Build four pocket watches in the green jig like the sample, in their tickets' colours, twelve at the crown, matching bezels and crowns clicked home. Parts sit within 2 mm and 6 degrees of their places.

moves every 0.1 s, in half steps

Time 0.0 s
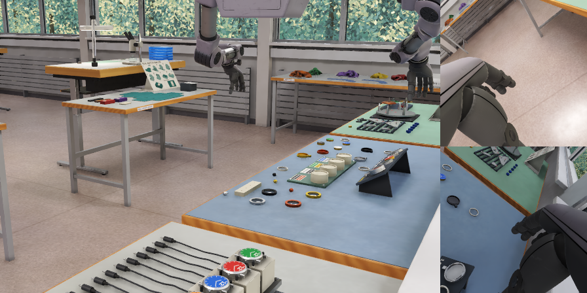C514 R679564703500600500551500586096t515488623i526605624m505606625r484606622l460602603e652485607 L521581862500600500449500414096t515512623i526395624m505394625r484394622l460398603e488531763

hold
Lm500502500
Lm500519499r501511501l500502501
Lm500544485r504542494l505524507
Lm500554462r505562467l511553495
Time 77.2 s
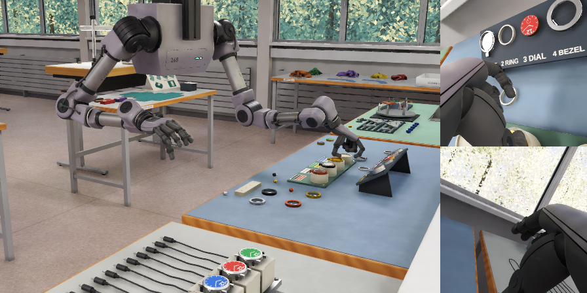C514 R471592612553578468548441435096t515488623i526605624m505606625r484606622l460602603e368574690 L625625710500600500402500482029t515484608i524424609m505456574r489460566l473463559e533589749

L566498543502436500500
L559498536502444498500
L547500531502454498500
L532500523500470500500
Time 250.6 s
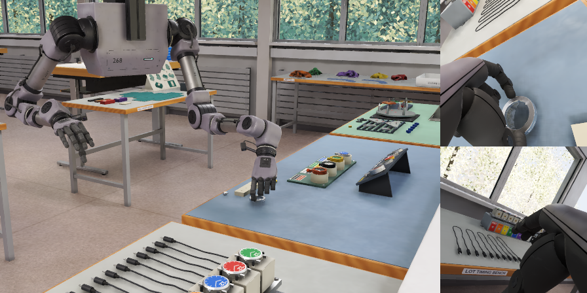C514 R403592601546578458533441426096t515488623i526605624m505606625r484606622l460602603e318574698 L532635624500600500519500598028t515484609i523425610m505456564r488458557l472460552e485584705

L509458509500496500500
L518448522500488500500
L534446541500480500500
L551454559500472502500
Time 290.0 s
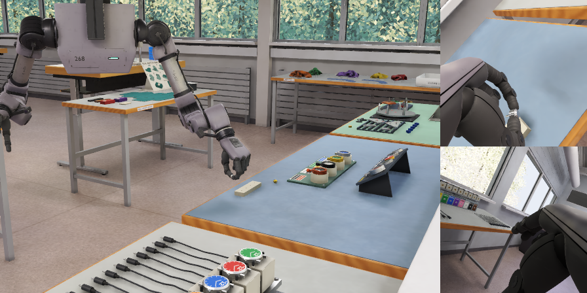C514 R328592630525578443501441419096t515488623i526605624m505606625r484606622l460602603e289574754 L514624639500600500441500580001t515466608i522444609m505455565r488458557l472461552e475588737

L563492494500568502500l500500501
L565498492500570502500t501497499r500500501
L565498492500570500500m500501501
L567500492500570500500
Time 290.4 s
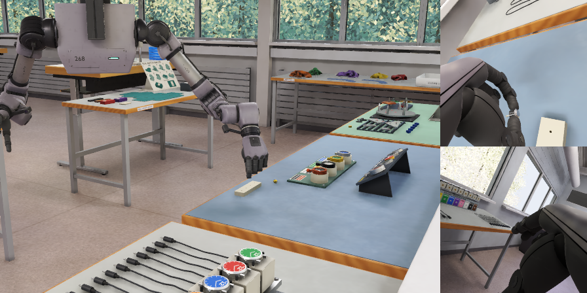C514 R328592630525578443501441419096t515488623i526605624m505606625r484606622l460602603e289574754 L528623638501600501489499599001t515466608i522444609m505456565r488458558l472461553e496575737

L567500494500566502500
L567498492498568502500
L559498492498564500500
L549498493498554500500
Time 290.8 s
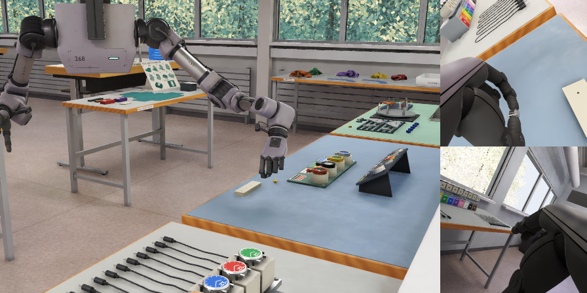C514 R328592630525578443501441419096t515488623i526605624m505606625r484606622l460602603e289574754 L542623637500600500538500593001t515466608i522444609m505456566r488458559l472461553e504565721

L535500495500542500500
L522500498500528500500
L510502501502514498500
L504502502502506498500
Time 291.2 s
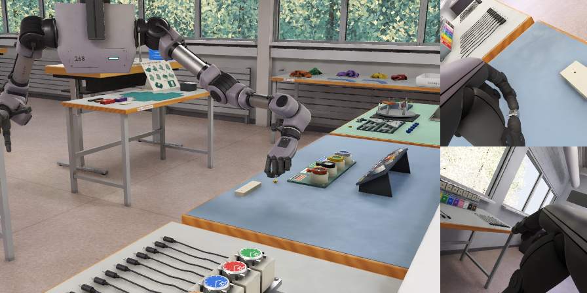C514 R328592630525578443501441419096t515488623i526605624m505606625r484606622l460602603e289574754 L548622636500600500558501582001t515466608i522444609m505456566r488458559l472461553e504558705

hold
hold
B500501501
B500507507
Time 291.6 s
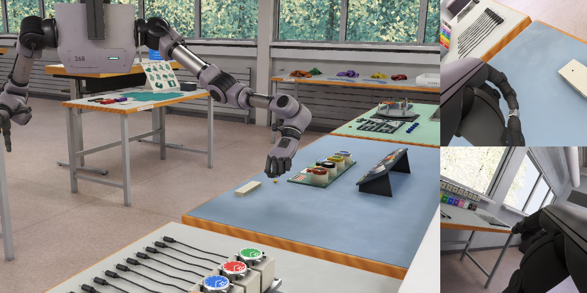C514 R328592630525578443501441419096t515488623i526605624m505606625r484606622l460602603e289574754 L548623637500600500558500581001t515466608i522444609m505456566r488458559l472461553e504558704

B499519519
B498533533
B497545545
L508498503 B496553553
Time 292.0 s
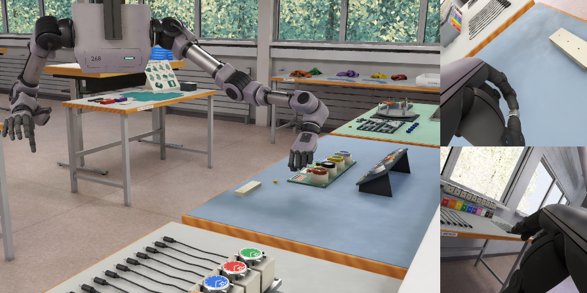C514 R355592629531578446510441420096t515488623i526605624m505606625r484606622l460602603e300574748 L573623660500600500549500587001t515466608i522444609m505456566r488458559l472461553e519558719

B494559559
B494561561
B494561561
B495557558
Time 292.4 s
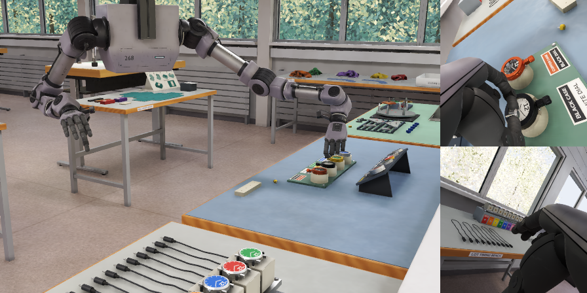C514 R400592634540578453524441423096t515488623i526605624m505606625r484606622l460602603e324574742 L609623705500600500532500595001t515466608i522444609m505456566r488458559l472461553e544558752

B496549550
B497540540
B498527527
B499513514
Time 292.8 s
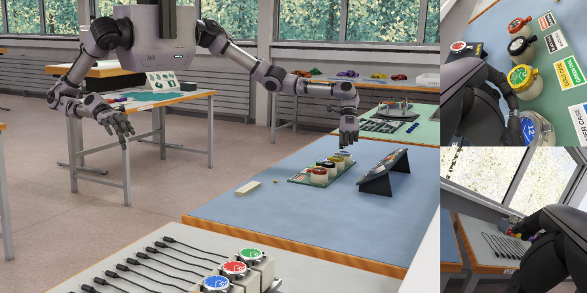C514 R425592641545578457532441426096t515488623i526605624m505606625r484606622l460602603e341574740 L625622733500600500522500598001t515466608i522444609m505456566r488458559l472461553e558558778

hold
hold
hold
hold
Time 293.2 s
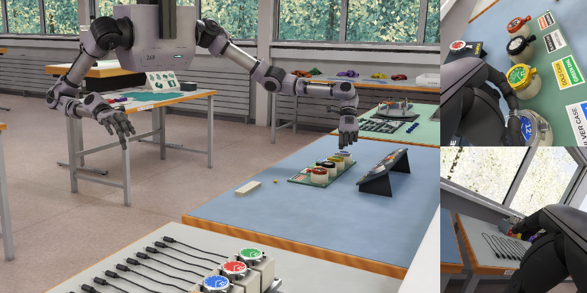C514 R425592641545578458533441426096t515488623i526605624m505606625r484606622l460602603e341574739 L625623734500600500521500598001t515466608i522444609m505456566r488458559l472461553e558558779

hold
hold
hold
L495500506
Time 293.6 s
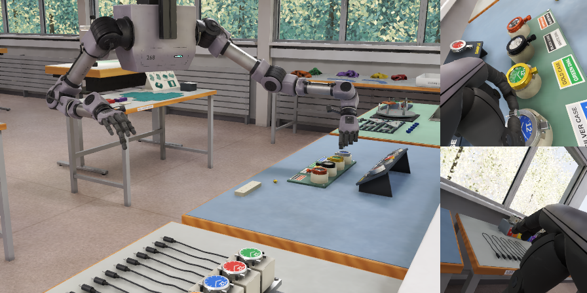C514 R425592641545578458533441426096t515488623i526605624m505606625r484606622l460602603e341574739 L625623734500600500521500598001t515466608i522444609m505456566r488458559l472461553e558558779

L491500511i500502499
L480500520
L471502527500502500500
L467514531
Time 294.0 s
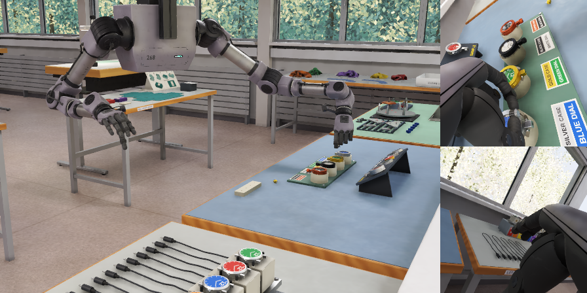C514 R426592641545578458533441426096t515488623i526605624m505606625r484606622l460602603e341574739 L621623738500600501522499598001t515466608i522444609m505456566r488458559l472461553e556561789

L469522529
L476526522
L487526515
L493524505
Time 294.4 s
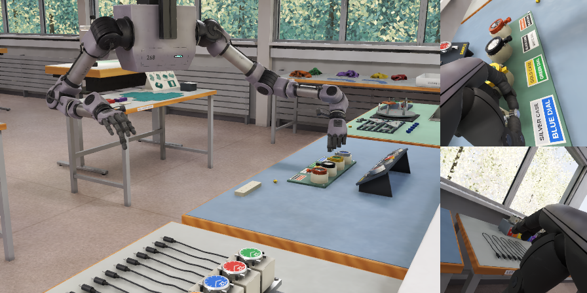C514 R426592641545578458533441426096t515488623i526605624m505606625r484606622l460602603e341574739 L616628743500600500522500598001t515466608i522444609m505456566r488458559l472461553e553563798

L498518500
L500510500
L502506500500502500500
hold
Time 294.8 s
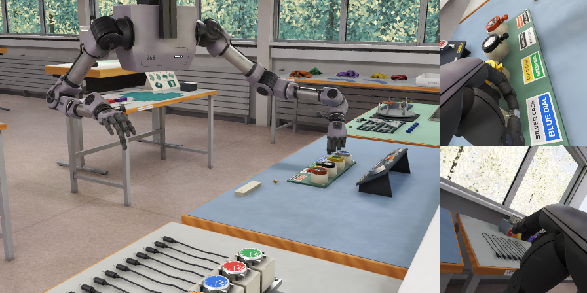C514 R426592641545578458533441426096t515488623i526605624m505606625r484606622l460602603e341574739 L616631743500600500523500597001t515466608i522444609m505456566r488458559l472461553e552564796

hold
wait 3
L498500500
hold
hold
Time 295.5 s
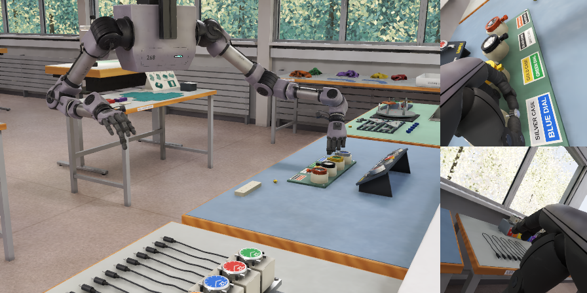C514 R426592641545578458533441426096t515488623i526605624m505606625r484606622l460602603e341574739 L616631743500600500523500597001t515466608i522444609m505456566r488458559l472461553e552564796

hold
L504498498500498500500
L508498497
L509498495
L507498495
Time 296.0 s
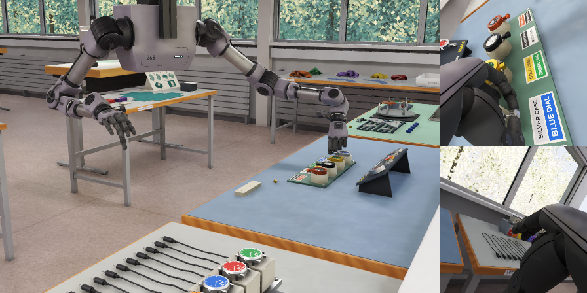C514 R426592641545578458533441426096t515488623i526605624m505606625r484606622l460602603e341574739 L617631742500600500522500598001t515466608i522444609m505456566r488458559l472461553e553564794

L504498498
hold
L502498500
L502500498
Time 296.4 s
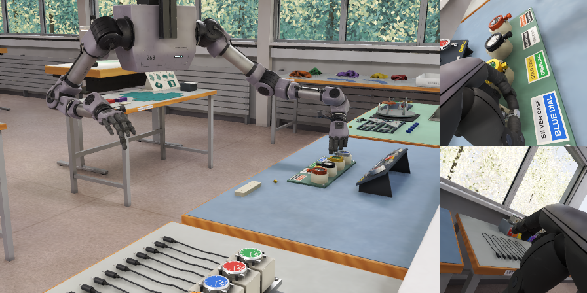C514 R426592641545578458533441426096t515488623i526605624m505606625r484606622l460602603e341574739 L618630742500600500522500598001t515466608i522444609m505456566r488458559l472461553e553564793

L502504498
L500506498
L502502498t500496498i500503499
L504498498
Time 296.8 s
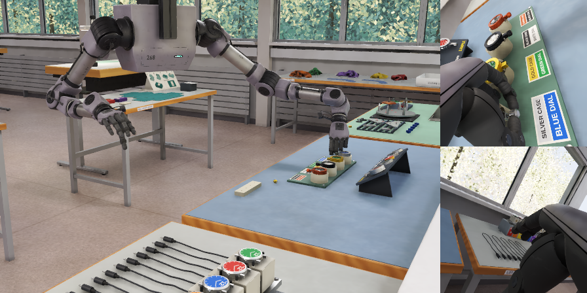C514 R426592641545578458533441426096t515488623i526605624m505606625r484606622l460602603e341574739 L618631742500600500522500598001t515466608i522444609m505456566r488458559l472461553e553564792

hold
hold
hold
L502500498
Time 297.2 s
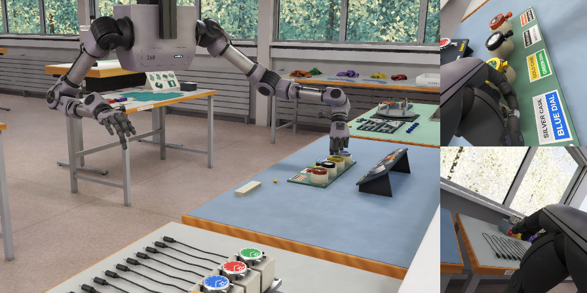C514 R426592641545578458533441426096t515488623i526605624m505606625r484606622l460602603e341574739 L618631742500600500522500598001t515466608i522444610m505456566r488458559l472461553e554563792

L504498498
L502498498
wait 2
Lt501498499i500502499
Lt501500500i500501500
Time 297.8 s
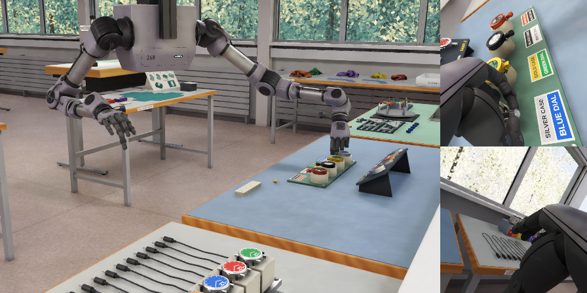C514 R426592641545578458533441426096t515488623i526605624m505606625r484606622l460602603e341574739 L619631741500600500522500598001t515466608i522444610m505456566r488458559l472461553e554563791

Lt500501500i500499500
hold
Lt500501500i500499500
Lt500502500i500498500
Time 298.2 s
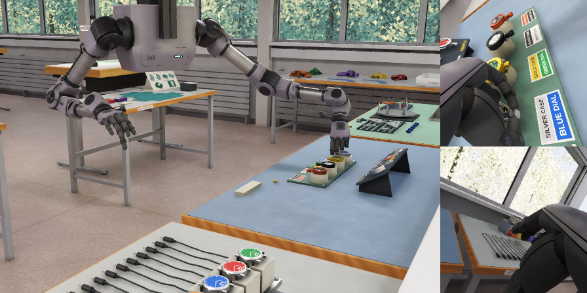C514 R426592641545578458533441426096t515488623i526605624m505606625r484606622l460602603e341574739 L619631741500600500522500598002t515467608i522443610m505456566r488458559l472461553e554563791

Lt500505500i501495500
Lt500504500i501495500m500500502r500501502l500501501
Lt500502500m500500505r500501504l500501504
Lt500499500m500500506r500501505l500501504
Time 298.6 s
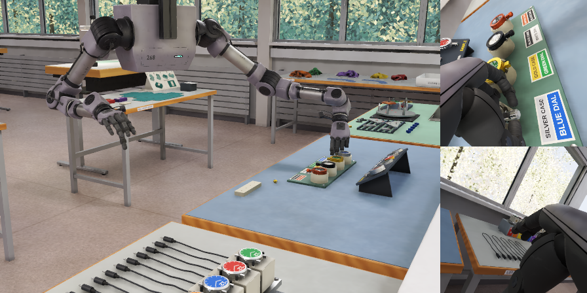C514 R426592641545578458533441426096t515488623i526605624m505606625r484606622l460602603e341574739 L619631741500600500522500598009t515471608i522437610m505456568r489459561l473461555e554563791

L498500502i500499499m500500505r500501504l500501504
L491502507m500500503r500501503
L485500515t501500501r500500502
L480498520m500500501l500500501
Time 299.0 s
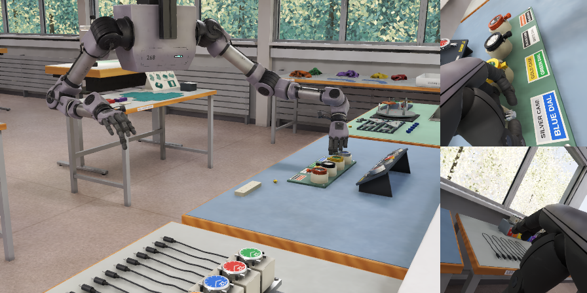C514 R426592641545578458533441426096t515488623i526605624m505606625r484606622l460602603e341574739 L617631743500600500522500598008t515470608i522437609m505456573r489460565l473462559e553564795

L488500521
L502500522
L511500515
L513500507
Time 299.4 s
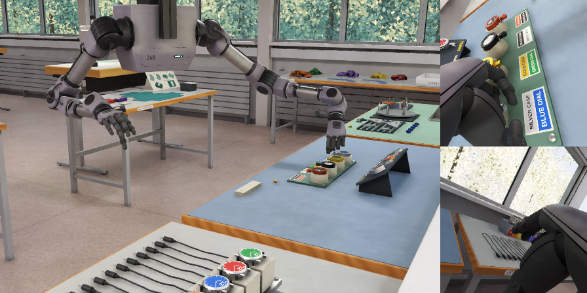C514 R426592641545578458533441426096t515488623i526605624m505606625r484606622l460602603e341574739 L616631747500600500522500598009t516470609i522437609m505456574r489460566l473462559e552563799

L510500499
L509500495
L511500493
L515500491
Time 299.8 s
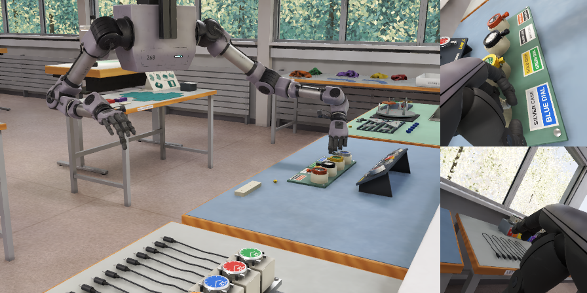C514 R426592641545578458533441426096t515488623i526605624m505606625r484606622l460602603e341574739 L618631747500600500522500598009t516470609i522437609m505456574r489460566l473462559e554562796

L519498490500498500500i500500501
L523496488
L527496487
L527494487
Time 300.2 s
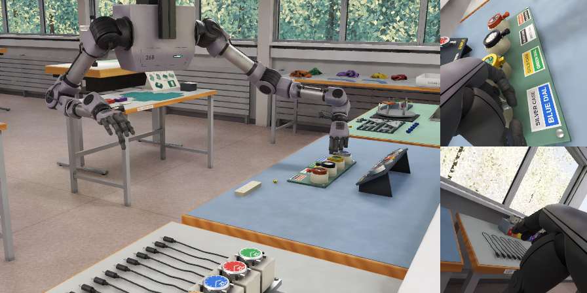C514 R424592642545579458533441426096t515488623i526605624m505606625r484606622l460602603e341574740 L619631746498600500523501597007t516470609i522439608m505456574r489460566l473462559e555561791

L527492487i500497503
L529492489i501496504
L525492492i501495504
L518492496i501494505
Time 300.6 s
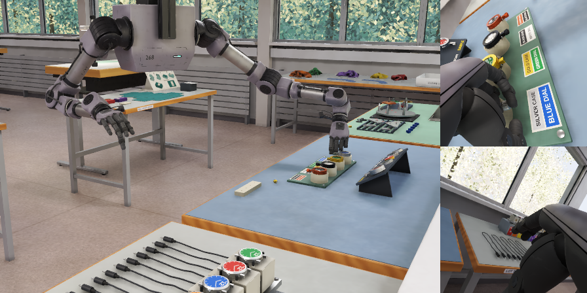C514 R424592642545579458533441426096t515488623i526605624m505606625r484606622l460602603e341574739 L619631746499600500524501597007t516470609i522440608m505456574r489460566l473462559e555561790

L510494501
L502496504i501494504
L493498505
L487500505
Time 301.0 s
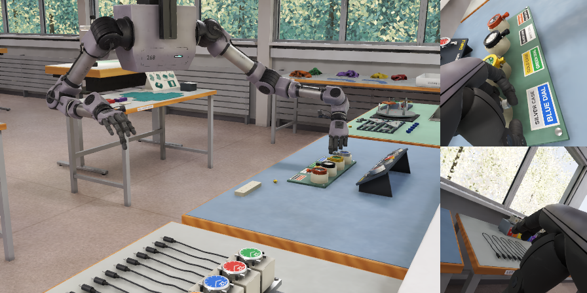C514 R426592641545578458533441426096t515488623i526605624m505606625r484606622l460602603e342574739 L618630747500600500522500597010t516470609i522435612m505456574r489460566l473462559e554562797

L484500498i500498500
L483500488i500502498
L494500479i500504497
L508502477
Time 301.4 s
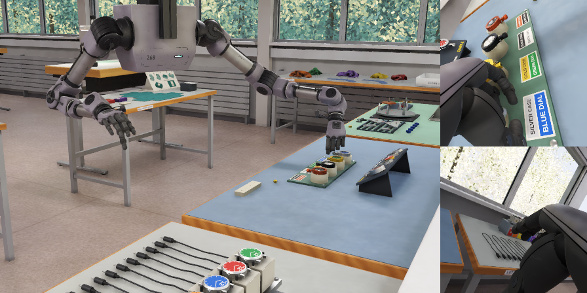C514 R426592641545578458533441426096t515488623i526605624m505606625r484606622l460602603e341574739 L616631745500600500521500598009t516470609i522435611m505456574r489460566l473462559e552564799

L518502478
L518502484
L513500489
L506500497
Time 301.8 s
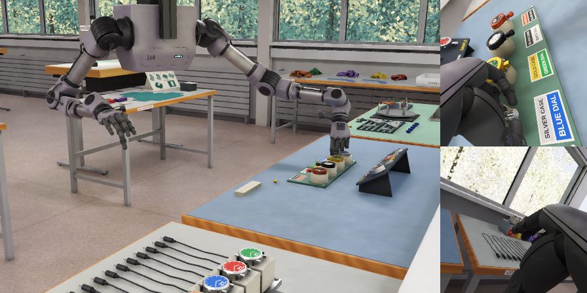C514 R426592641545578457533441426096t515488623i526605624m505606625r484606622l460602603e342574739 L619631741500600500521500598009t516470609i522437610m505456574r489460566l473462559e554563790

hold
hold
hold
Lt500498500i500503500
Lt500497500i500505500
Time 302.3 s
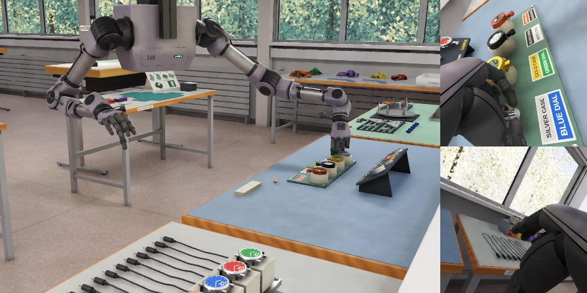C514 R426592641545578458533441426096t515488623i526605624m505606625r484606622l460602603e341574739 L619631741500600500521500598007t516469609i522439610m505456574r489460566l473462559e554563790

Lt500497500i500505500
Lt500497500i500505500
Lt500497500i500505500
Lt500501500i500501500
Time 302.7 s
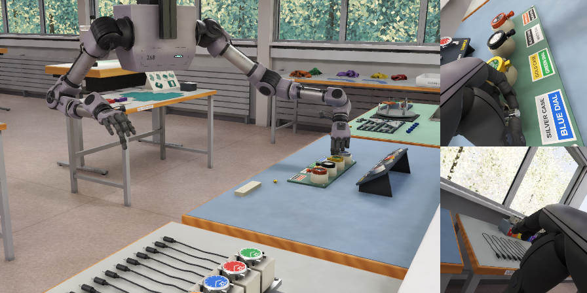C514 R426592641545578458533441426096t515488623i526605624m505606625r484606622l460602603e341574739 L619631741500600500521500598002t516467609i522443610m505456574r489460566l473462559e554563790

Lt500499498i500502498m500500499
Lt501496497i500504497m500500497r500500497l500500497
L498500502
L496500502t501495499i500505498m500500497r500500497
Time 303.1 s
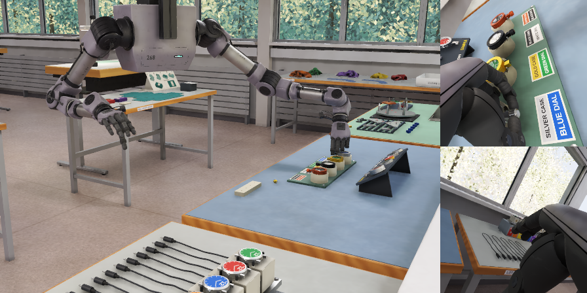C514 R426592641545578458533441426096t515488623i526605624m505606625r484606622l460602603e341574739 L619631741500600500521500598001t516466608i522444609m505456571r489460563l473462557e554563790

L494502503m500500497r500500497l500500498
L494502503m500500497l500500498
L494502503t501495498i500505498m500500497r500500497l500500498
Lm500500497r500499497l500499498
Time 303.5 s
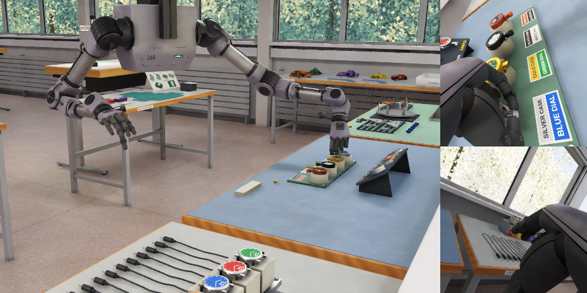C514 R426592641545578458533441426096t515488623i526605624m505606625r484606622l460602603e341574739 L618631741500600500521500598000t515466608i522444609m505456568r489460560l473462555e553564792

hold
Lm500500497r500499498l500499498
hold
Lt501498499i500503499m500500499
Lt500501500i500501500m500500502r500500501l500500501
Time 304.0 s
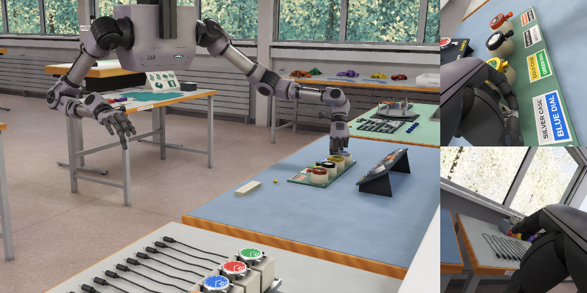C514 R426592641545578458533441426096t515488623i526605624m505606625r484606622l460602603e341574739 L618631742500600500521500598001t514466608i522444610m505456564r488458557l473461552e553564792

Li500499500
hold
Lt500501500i500499500
Li500499500
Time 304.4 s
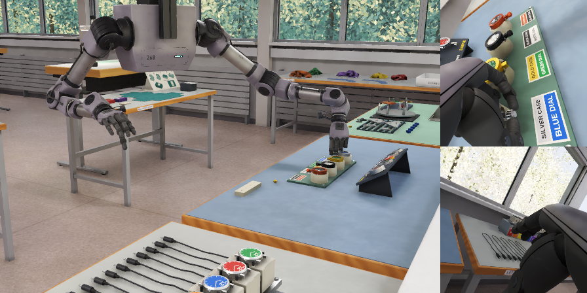C514 R426592641545578458533441426096t515488623i526605624m505606625r484606622l460602603e341574739 L618631742500600500521500598003t514467608i522443610m505456566r488458558l473461553e553564793

Lt501505500i501494499
Lt502507500i501491499m500500504r500501504l500501503
Lt501505500i500494500m500500506r500501505l500501504
Lt501500500m500500506r500501505l500501504
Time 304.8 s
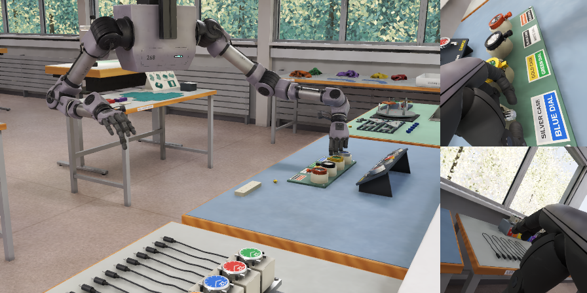C514 R426592641545578458533441426096t515488623i526605624m505606625r484606622l460602603e341574739 L618631742500600500521500598013t515473608i523435609m505456571r489459562l473462557e553564793

Li500501500r500501504l500500503
Li500501500m500500502l500500502
L502496500
L500488500m500500501
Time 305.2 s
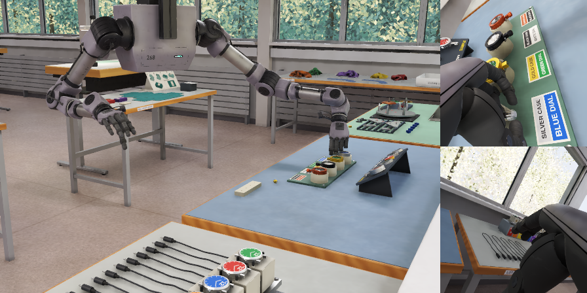C514 R426592641545578458533441426096t515488623i526605624m505606625r484606622l460602603e341574739 L618631742500600500521500598010t516472608i522436609m505456574r489460565l473462559e553564793

L498478502
L496470504
L502466498
L513464493
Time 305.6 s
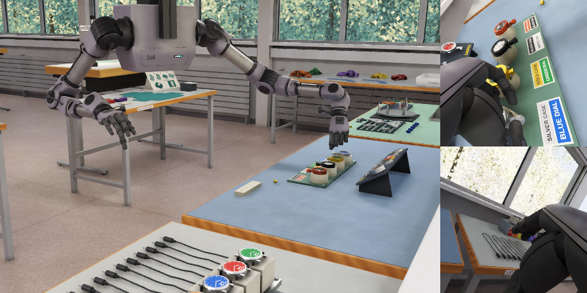C514 R426592641545578458533441426096t515488623i526605624m505606625r484606622l460602603e341574739 L618624742500600500521500598010t516471608i522436609m505456574r489460565l473462559e554562797

L515466489
L513476491
L509488495
hold
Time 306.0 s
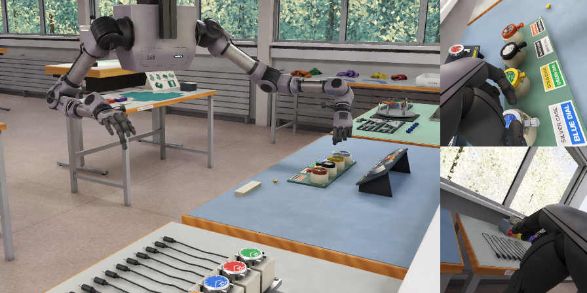C514 R426592641545578458533441426096t515488623i526605624m505606625r484606622l460602603e341574739 L620620740500600500521500598010t516471608i522436609m505456574r489460565l473462559e556560794

hold
L500500500
hold
L496498496500502500500t500501500i500499500
L489500489500504500500
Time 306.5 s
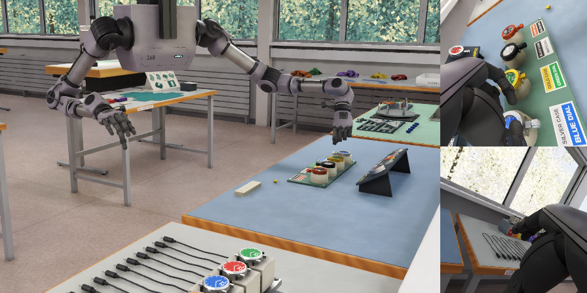C514 R426592641545578458533441426096t515488623i526605624m505606625r484606622l460602603e341574739 L620619739500600500522500597011t516472608i522436609m505456574r489460565l473462559e556560794

L474500475500508500500
L458500460500514500500
L443502442500520500500
L431502427500524500500
